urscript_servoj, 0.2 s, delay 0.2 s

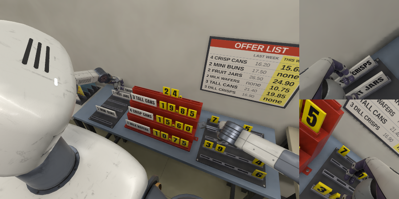R joints 83 65 -108 117 -145 53 -104, 528 -277 913, 4 1 -100, 100 -1 4, 27, tips 15 26 125, 24 68 125, 7 67 125, -10 40 66, -21 39 60. L joints 79 53 -102 67 75 -31 25, 691 413 887, 4 0 -100, -100 1 -4, 26, tips 15 -26 124, 23 -67 126, 7 -67 125, -10 -40 66, -21 -39 59. Torso joints 741. Base. Camera 25 -206 1571, 64 37 -67, 44 -90 -8
servoj([1.4518, 1.1384, -1.8805, 2.0460, -2.5256, 0.9228, -1.8217]) # right
rq_move(184) # right
set_thumb([0.015, 0.026, 0.125]) # right
set_index([0.024, 0.068, 0.125]) # right
set_middle([0.007, 0.067, 0.125]) # right
set_ring([-0.010, 0.040, 0.066]) # right
set_little([-0.021, 0.039, 0.060]) # right
servoj([1.3786, 0.9204, -1.7782, 1.1646, 1.3129, -0.5451, 0.4432]) # left
rq_move(186) # left
set_thumb([0.015, -0.026, 0.124]) # left
set_index([0.023, -0.067, 0.126]) # left
set_middle([0.007, -0.067, 0.125]) # left
set_ring([-0.010, -0.040, 0.066]) # left
set_little([-0.021, -0.039, 0.059]) # left
set_torso([0.741])
set_base([0.000, 0.000, 0.0000])

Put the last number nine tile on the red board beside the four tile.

servoj([1.3952, 1.1654, -1.8947, 2.0170, -2.5897, 0.8563, -1.8090]) # right
servoj([1.3790, 0.9211, -1.7786, 1.1665, 1.3106, -0.5458, 0.4456]) # left
rq_move(185) # left
set_index([0.024, -0.068, 0.126]) # left
set_middle([0.007, -0.068, 0.125]) # left
set_little([-0.021, -0.039, 0.060]) # left
